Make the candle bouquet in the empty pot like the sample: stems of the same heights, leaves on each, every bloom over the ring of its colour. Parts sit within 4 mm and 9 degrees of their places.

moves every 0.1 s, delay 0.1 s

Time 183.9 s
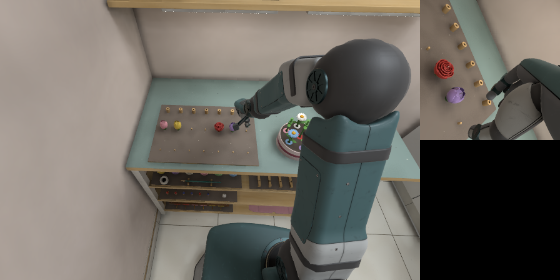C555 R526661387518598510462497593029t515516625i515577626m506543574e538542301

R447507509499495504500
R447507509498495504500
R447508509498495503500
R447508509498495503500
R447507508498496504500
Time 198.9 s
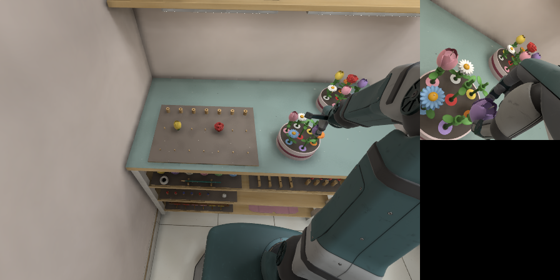C555 R597649365500600500547500589017t515524624i515569626m506543571e558535282

hold
hold
hold
R495505501500499500500
R491511503500498500500
R493512502
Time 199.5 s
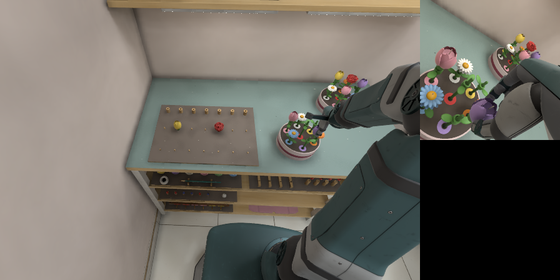C555 R596651365500600500546500589017t515524624i515569626m506543571e558535284

R497511501
R498509499
R497508498500499500500
R498505498
hold
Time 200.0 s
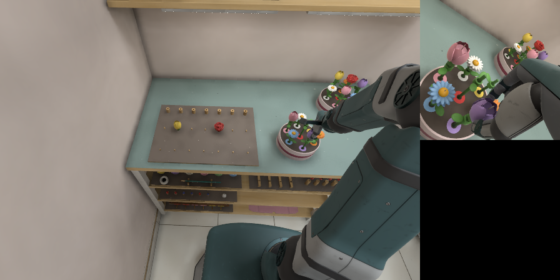C555 R595656365500600500545500589017t515524624i515569626m506543571e560536286

hold
Rt500503500
Rt500501500i500499500
Rt500499500i500501500
Rt500497500i500504500
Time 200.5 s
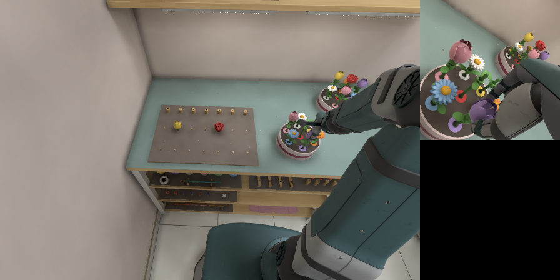C555 R595656365500600500545500589018t515523625i515569626m506543571e560536286

Rt500495500i500505500
Ri500506500m500500501
Rt500498500i500503500m500500502
hold
R500498500m500500502
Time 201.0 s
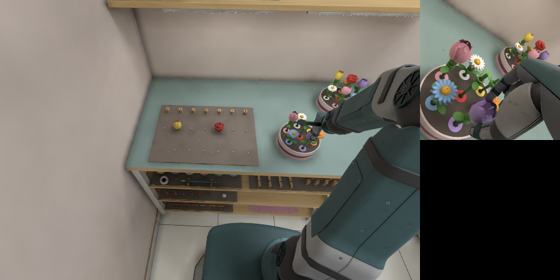C555 R595656365500600500545500589026t514519625i515575626m506543573e560536286

R500488500i500499500
R498478500t501501500
R488475503500497500500
R476479507500494500500t501498500i500502500
R463491511500491500500
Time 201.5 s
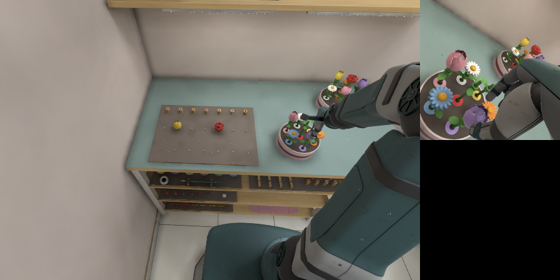C555 R591647366500600500542500591025t515519625i515575626m506543574e555533280

R452502513500488500500t500498500
R447508515500487500500
R446510516500487501500
R446511516500487501500
R445511515500487501500
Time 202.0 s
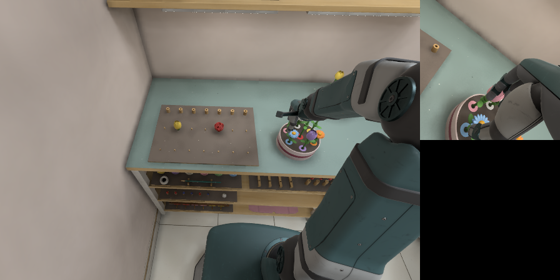C555 R566649373500600500521500598028t515517625i515577626m506543574e550534284

R444511515500487501500
R445511516501488501500
R445511516501488501500
R444511515500488501500
R444510515500488500500
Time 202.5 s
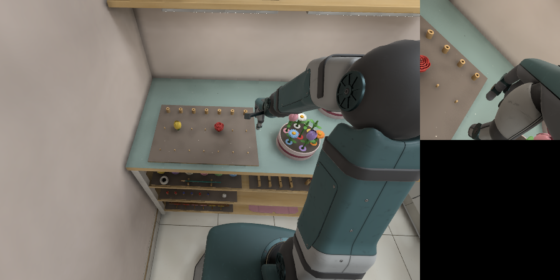C555 R539655381500600500498500600028t515517625i515577626m506543574e543538294

R445510515501489500500
R445511515501489501500
R444511514500490501500
R445511514500490501500
R445510514501490501500
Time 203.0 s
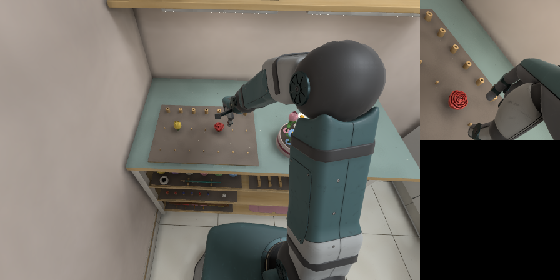C555 R510661389500600499478501597028t515517625i515577626m506543574e533545304

R445510514501491501500
R446511514500491500500
R446511515500492500500
R446510514500492501500
R448511513501493501500
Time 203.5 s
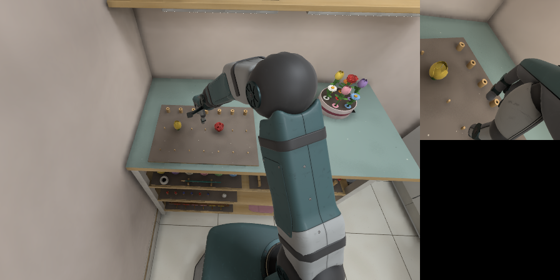C555 R482666397500600499462501592028t515517625i515577626m506543574e520556312

R451512513501493501500
R462513510500495500500
R475513506500497500500
R488509503501499501500
hold
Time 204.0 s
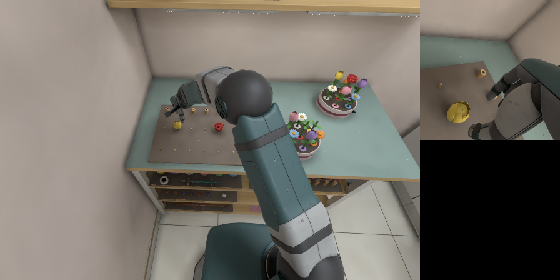C555 R463673403501600499453501588028t515517625i515577626m506543574e512566318

hold
hold
R496506497500499500500
R493513495
R495520496500499500500
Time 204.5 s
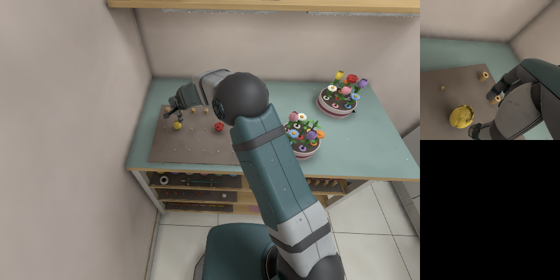C555 R461675402500600500452500588028t515517625i515577626m506543574e510568318

R498523499
R499521500
R499517500
R500510499
hold
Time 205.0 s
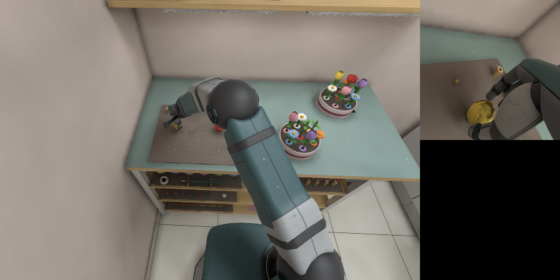C555 R460685401500600500452500588028t515517625i515577626m506543574e508573321

hold
Rt500506500i500493500
hold
Rt500506500i500493500
Rt500505499i500492499
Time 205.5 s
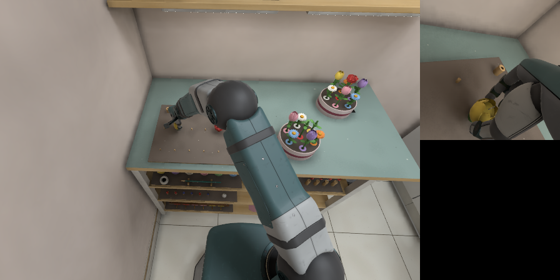C555 R460686401500600500452500588019t515523625i515571626m506543574e508573321

Rt500505500i500492500
Rt500502499i500496499
R501498500m500500499
R501489500m500500498
R504478501m500500497
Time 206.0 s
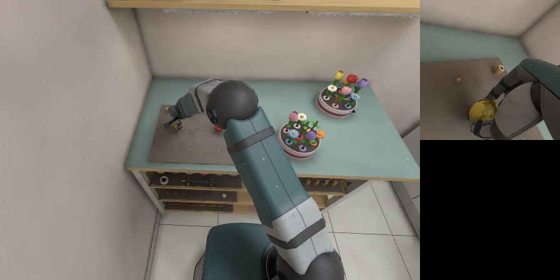C555 R460684401500600500452500588018t515523624i515568626m506543573e509572320

R514470505500502500500
R526468508500505500500
R536470512500507500500
R543474514499508500500
R547477515500508500500
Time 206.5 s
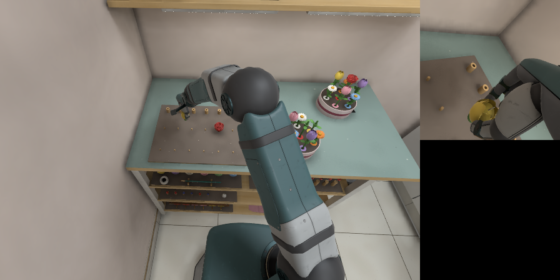C555 R475668406499600500461500592018t515523624i515568626m506543571e518562317

R549478514500508499500
R550478512500508499500
R551479511500509500500
R552481509500509500500
R553481508500509500500
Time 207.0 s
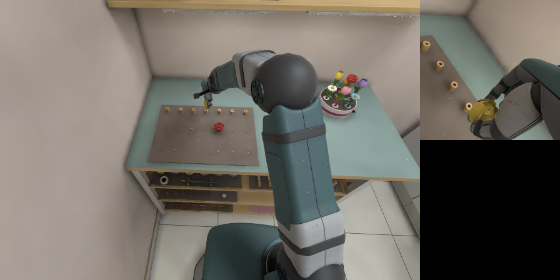C555 R501657412500600500476499597018t515523624i515568626m506543571e530554314

R553482506500509500500
R554484504499509500500
R555485502499509499500
R555486500500509500500
R555488497500510500500
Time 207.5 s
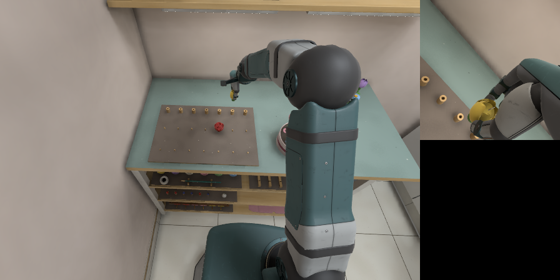C555 R529648414500600500493500600018t515523624i515568626m506543571e540549310

R555489495500510500500
R555490494500509499500
R555491491500509499500
R555494488500510500500
R555495486500510500500
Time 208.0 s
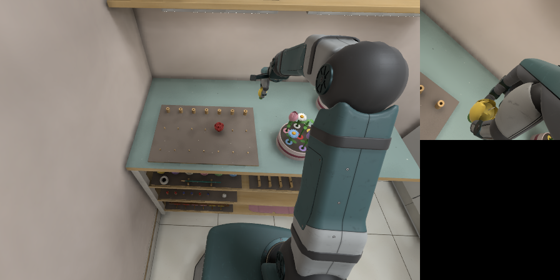C555 R558643410500600500511500599018t515523624i515568626m506543571e550545305

R555497484500510500500
R554498483500510500500
R553500480500510500500
R553501478500510500500
R552502476499510500500
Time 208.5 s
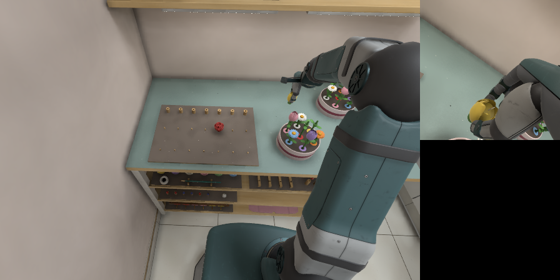C555 R585643400500600501530500595018t515523624i515568626m506543571e558543300

R551504475499510500500
R549507474500510500500
R545509474500509499500
R535512480500507499500
R523513487500505500500
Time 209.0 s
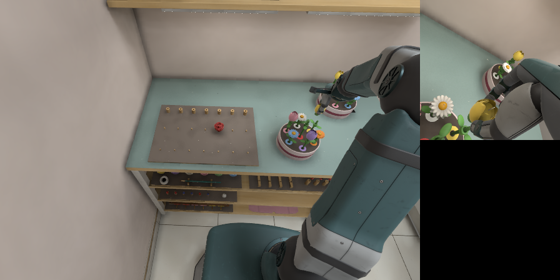C555 R608647387500600500546500589018t515523624i515568626m506543571e565543297

R512509493
hold
hold
hold
R496505503500499500500
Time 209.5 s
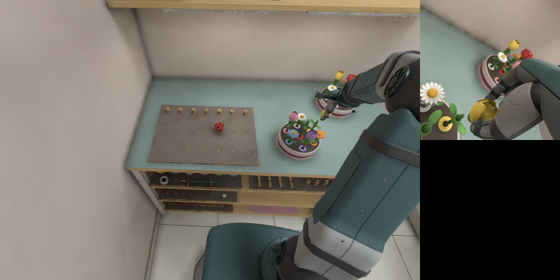C555 R611649386500600500548500588018t515523624i515568626m506543571e567543297

R493510505500498500500
R494512504
R497511502
R498510501
R498508502
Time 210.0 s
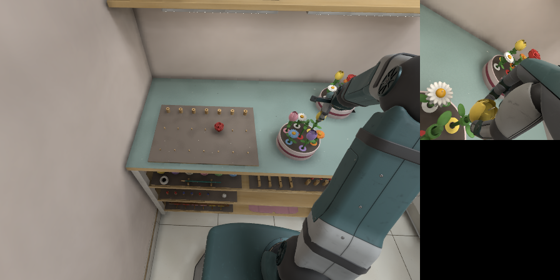C555 R609655387500600500547500589018t515523624i515568626m506543571e567545300

R498505502500499500500
hold
hold
hold
Rt500501500i500499500
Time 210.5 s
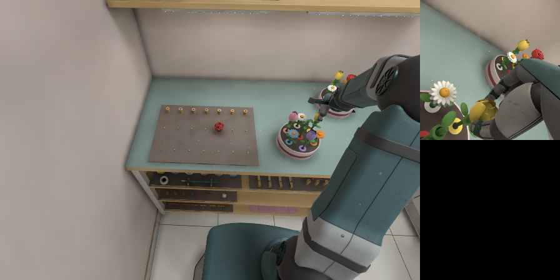C555 R609656388500600500546500589018t515522624i515568626m506543571e568546301

Rt500501500i500499500
Rt500498500i500502500
Rt500496500i500504500
Rt500496500i500504500
Rt500498500i500505500m500500501
Rm500500502
Rt500501500
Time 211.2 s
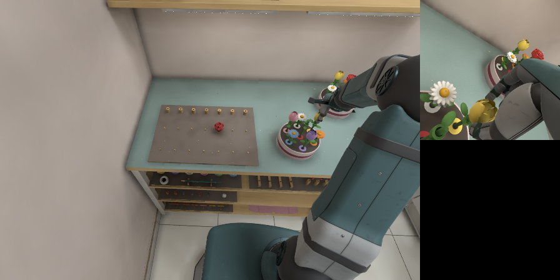C555 R609656388500600500546500589025t515519624i515573626m506543572e568546301

R500494500m500500502
R500483500
R493475500500499500500t500494500i500505500
R482475502500497500500
R467480504500494500500
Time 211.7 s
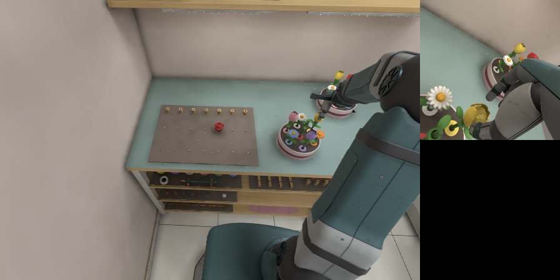C555 R606648388500600500545500589028t515517624i515577626m506543574e564542297

R454486505500491500500i500502500
R446490506500490500500
R442494507500489500500
R442498507500489500500
R442502507499489501500
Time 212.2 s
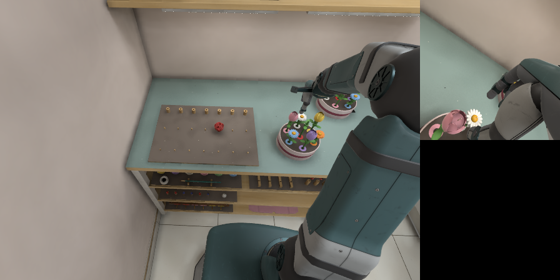C555 R581642391501600501528499596033t515514624i515580626m506543574e555538293

R441506507499488501500
R442511507500488500500
R443514507500489500500
R444516507500489501500
R444519507500489501500
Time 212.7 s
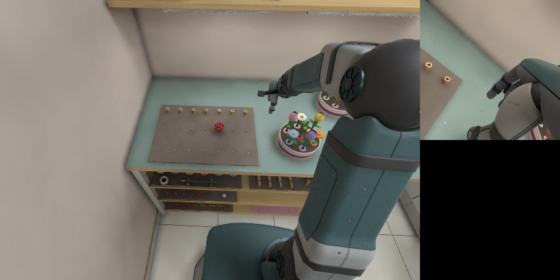C555 R551647394500600500507500600033t515514624i515580626m506543574e547540297

R445523506500489501500
R447525505501490500500
R448527505501490501500
R450529506500491501500
R452531506500491500500
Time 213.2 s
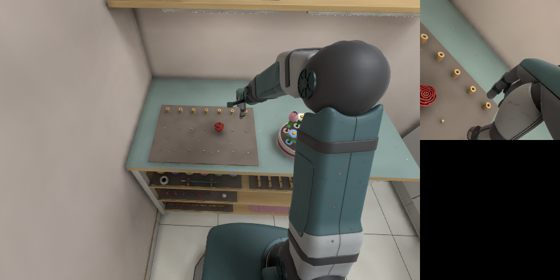C555 R524660398500600500488500599033t515514624i515580626m506543574e537547308

R460529504500493500500
R473526501500496501500
R485518501501498501500
R494509500
hold
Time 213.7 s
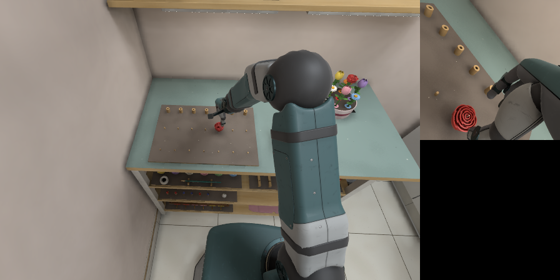C555 R509674399500600500479500598033t515514624i515580626m506543574e531555315

hold
hold
R500506500
R499514500
R499521500
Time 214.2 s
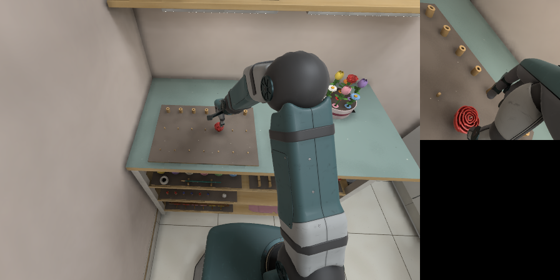C555 R509676399500600500479500598033t515514624i515580626m506543574e531556317

R500524500
R500521500
R500516500
R500508500
R500502500
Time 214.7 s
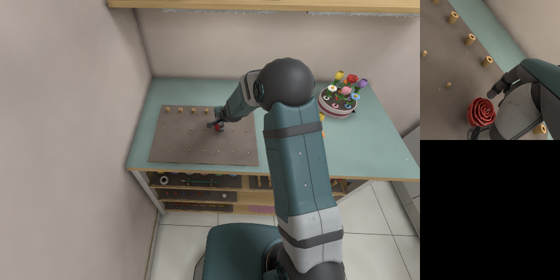C555 R508686399500600500479500598033t515514624i515580626m506543574e530562321

hold
Rt500506500i500495500
hold
Ri500495500
Rt500504500i500494500
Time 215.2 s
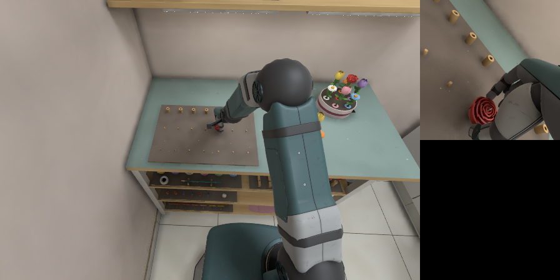C555 R508686399500600500479500598026t515518624i515576626m506543574e530562321

Rt500504500i500494500
Rt500499500i500498500
Rt500501500i500498499m500500499
Rm500500498
R501494500t500505499i500496499
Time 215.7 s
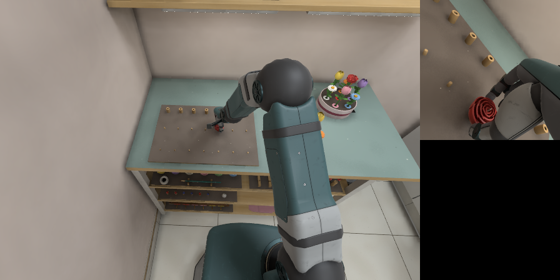C555 R508686399500600500479500598025t515518625i515573625m506543573e530562321

R502482499m500500498
R511472498500501500500t500504500
R524466495500504500500
R535465493500507500500
R542466491500508500500
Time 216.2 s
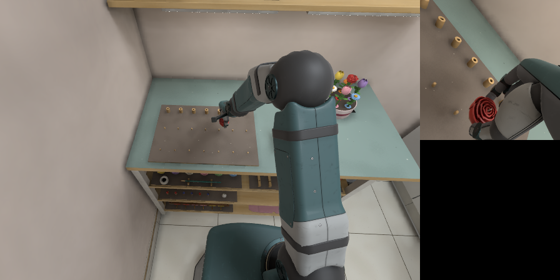C555 R517672397500600501484499599024t515519625i515573625m506543571e535552313

R545469491499508500500
R547470491499509500500
R548471491500509500500
R549472490500510500500
R550474490499510500500
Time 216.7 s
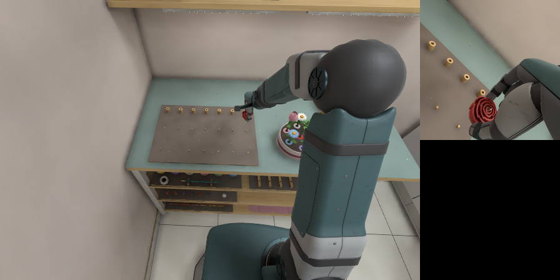C555 R542656392499600501501499600024t515519625i515573625m506543571e545542300

R551476490499510499500
R552477490500510499500
R553478489500511500500
R554480489500511500500
R554483489499511500500
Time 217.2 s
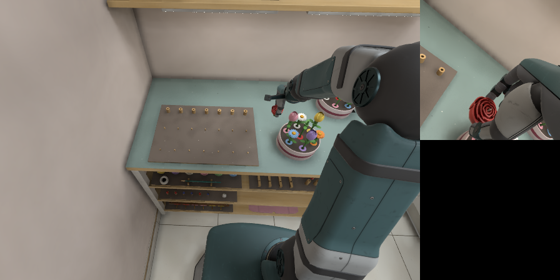C555 R568643386500600500521500598024t515519625i515573625m506543571e552536289

R555484489500511500500
R555486489500511499500
R548492490500510500500
R536500492500507500500
R523504495500504499500
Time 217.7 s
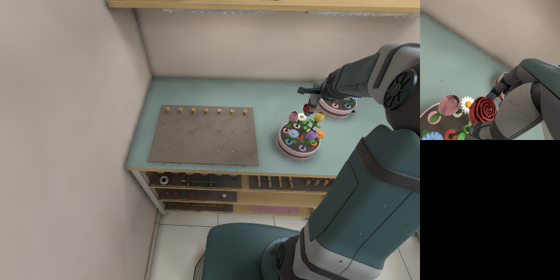C555 R593638381500600500539500592024t515519625i515573625m506543571e557536286

R511502498
hold
hold
hold
R501504499
R500509499
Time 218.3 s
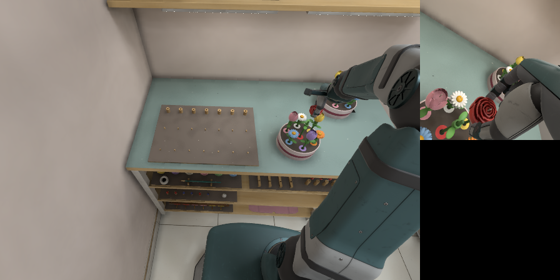C555 R596639381500600500540500592024t515519625i515573625m506543571e558536287

R500511500
R500510501
R500509500
R499510500
R499510500
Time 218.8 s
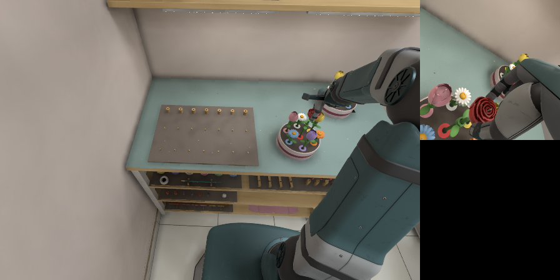C555 R596644381500600500540500592024t515519625i515573625m506543571e559538289

R500510500
R500510499
R499509499
R499505499
R500502500
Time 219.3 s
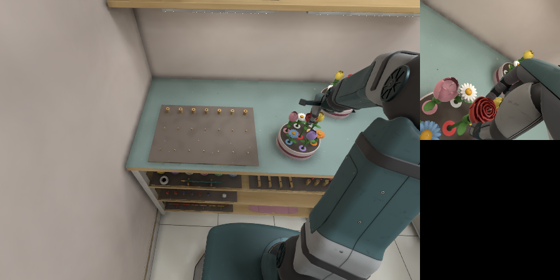C555 R595650380500600500540500592024t515519625i515573625m506543571e560539292

hold
hold
Rt500502499i500498500
Rt500501500i500499500
Rt500499500i500501500
Rt500497500i500503500
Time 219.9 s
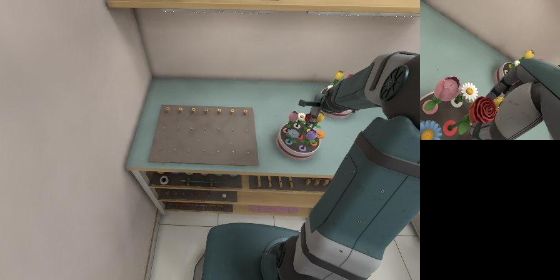C555 R595650381500600500540500592025t515518625i515573625m506543571e560539292

Rt500496500i500504500
hold
Rt500499500m500500501
Rm500500502
R500498500m500500503
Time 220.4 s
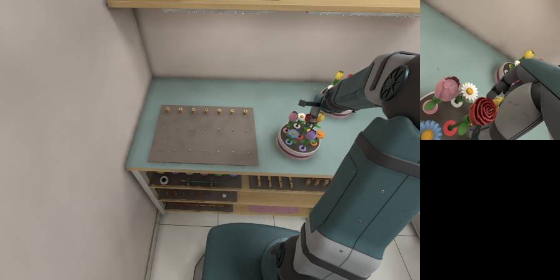C555 R595650380500600500540500592030t515515625i515577625m506543572e560539292

R500491500
R500483498
R502478490500502500500
R505476480500503500500t500499500i500502500
R507472470500504500500
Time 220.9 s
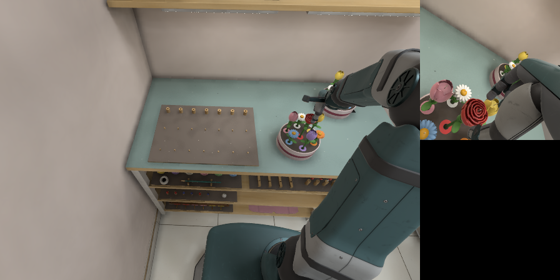C555 R596641376500600501542499591030t515515625i515578625m506543574e558535284

R508469465499505500500
R508473469499505500500
R506481478499504500500
R504491489
R502497496
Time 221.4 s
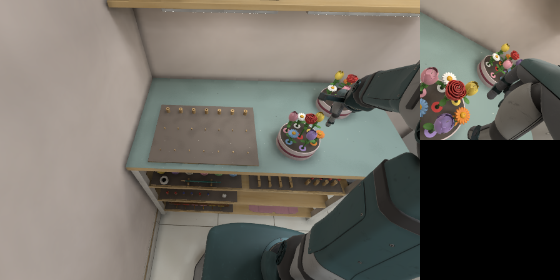C555 R599629363500600500548500588032t515514625i515579625m506543574e552531270

hold
hold
R499503500501503502500t500501500i500499500
R497507501503506504500t501503500i501497500m500500499
R495510502505509506500t500504500i500496500m500501500
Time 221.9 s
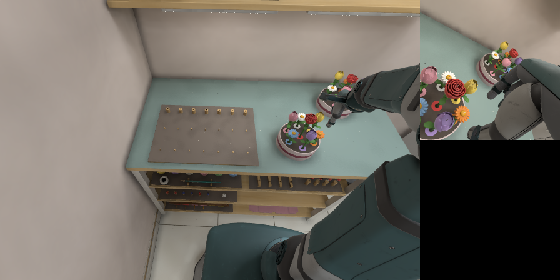C555 R599630363497600502552500585030t515515625i515578625m506543574e552531270

R495511502505511507500i500498500m500500499
R494512502505511507500t500500499m500500501
R494514502505510507500t500502500i500498500m500500499
R495523501504508505500t500501500i500499500m500500501
R497532501503505503500t500501500
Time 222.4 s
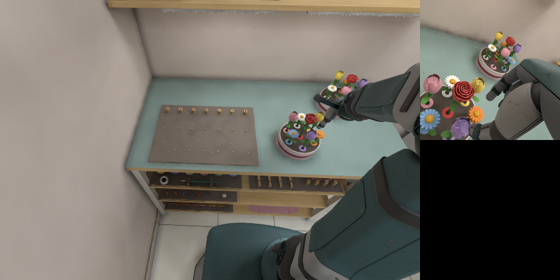C555 R595639364486598513567500574026t515519624i515575625m506544573e554532274

R499535501
R500533501500501501500
R500529500
R500523500
R500512500
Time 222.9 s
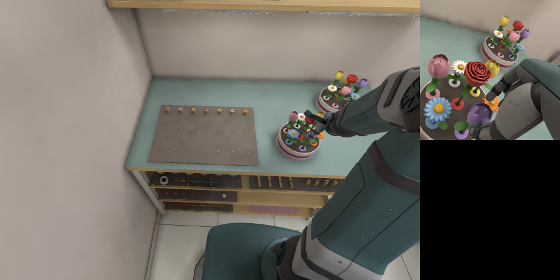C555 R595655365485598514569501573025t515519624i515575625m506543574e560536285

R500503500
R500500499
Rt500504500i500495500
hold
Rt500504500i500495500
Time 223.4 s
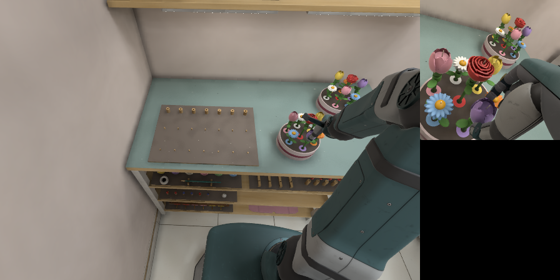C555 R595656365485598514569500573021t515521624i515572625m506543574e560536285

Rt500504500i500495500
Ri500495500
Rt500499500i500499500
Rt500501499i500498499m500500499
Rt500503499i500497499m500500498
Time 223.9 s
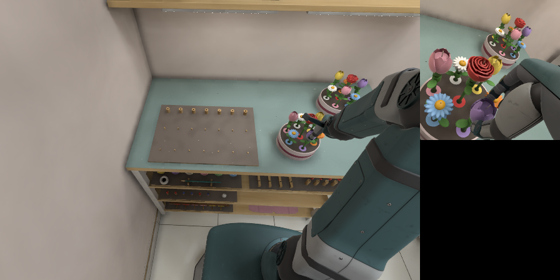C555 R595656365485598514569500573019t515522624i515569626m506543574e560536285

Rt500504500m500500497
hold
hold
R501500501m500500499
R502500502
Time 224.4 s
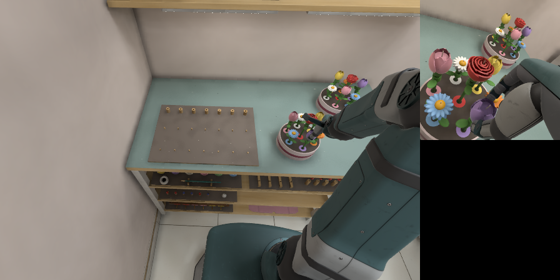C555 R595656365485598514569500573018t515523625i515569625m506543571e560536285

R502500502
R502500502
hold
hold
hold
